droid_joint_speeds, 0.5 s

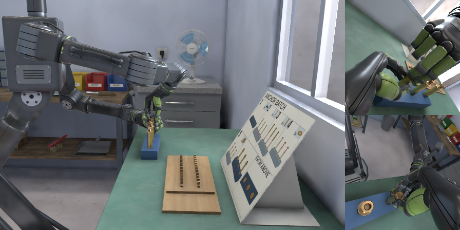R joints 76 18 -88 75 -67 72 108, 438 15 114, -4 -2 -100, -54 84 1, 11, tips 14 33 123, 24 60 125, 6 58 124, -10 43 56, -22 42 51. L joints 9 28 -33 91 116 -31 -5, 439 19 78, -14 -98 -14, -99 14 0, 12, tips 16 -32 124, 24 -58 125, 6 -59 125, -10 -43 56, -22 -41 51. Torso joints 439. Base. Camera 186 -1312 441, 24 94 -23, 97 -24 2

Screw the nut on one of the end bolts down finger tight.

[0.03, 0.18, -0.08, 0.33, -0.22, -0.42, 0.69, 1.00, 0.000, 0.000, 0.000, 0.000, 0.000, 0.000, 0.000, 0.000, 0.000, 0.000, 0.000, 0.000, 0.000, 0.000, 0.000, 0.00, 0.00, 0.00, 0.00, 0.00, 0.00, 0.00, 1.00, 0.000, 0.000, 0.000, 0.000, 0.000, 0.000, 0.000, 0.000, 0.000, 0.000, 0.000, 0.000, 0.000, 0.000, 0.000, 0.000, 0.000, 0.000, 0.000]
